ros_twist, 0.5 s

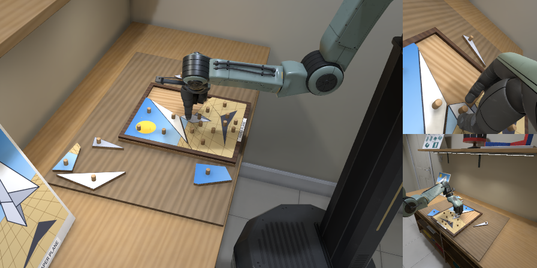R 515 -113 57, 0 0 -100, -20 -98 0, 10, tips 19 35 148, 21 77 150, 8 52 83, -13 49 74. Base. Camera 625 994 895, -11 -76 -64, -99 7 8

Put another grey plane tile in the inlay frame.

twist: {linear: {x: 0.008, y: -0.139, z: 0.052}, angular: {x: 0.00, y: 0.00, z: -0.03}}
gripper: {position: 0.013}
thumb: {thumb_x: 0.000, thumb_y: 0.000, thumb_z: 0.000}
index: {index_x: 0.000, index_y: 0.000, index_z: 0.000}
middle: {middle_x: 0.000, middle_y: 0.000, middle_z: 0.008}
ring: {ring_x: 0.000, ring_y: 0.000, ring_z: 0.005}
cmd_vel: {linear: {x: 0.000, y: 0.000}, angular: {z: 0.000}}
